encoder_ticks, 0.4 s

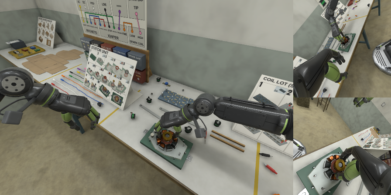R joints 82 40 -97 102 99 -46 -30, 437 -50 877, 1 0 -100, 8 100 0, 50, tips 15 14 124, 23 79 126, 6 79 125, -10 40 65, -21 39 59. L joints 84 81 -75 123 111 -66 -30, 360 250 1005, -1 1 -100, -36 93 1, 33, tips 15 -23 124, 24 -70 125, 6 -71 125, -10 -40 66, -22 -39 59. Torso joints 405. Base. Head 6 41. Camera 106 9 1381, 75 7 -66, 10 -100 0
2986,2498,946,3211,3172,1526,1708,50,15,14,124,23,79,126,6,79,125,-10,40,65,-21,39,59,3003,2974,1193,3450,3315,1302,1711,33,15,-23,124,24,-70,125,6,-71,125,-10,-40,66,-22,-39,59,405,0,0,2048,2112,2517

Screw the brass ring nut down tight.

2923,2358,1062,2975,3361,1163,1111,50,15,14,124,23,79,126,6,79,125,-10,40,66,-21,39,60,3003,2974,1193,3450,3316,1301,1711,33,15,-22,124,24,-70,125,6,-71,125,-10,-40,65,-21,-39,58,404,0,0,2048,2114,2516
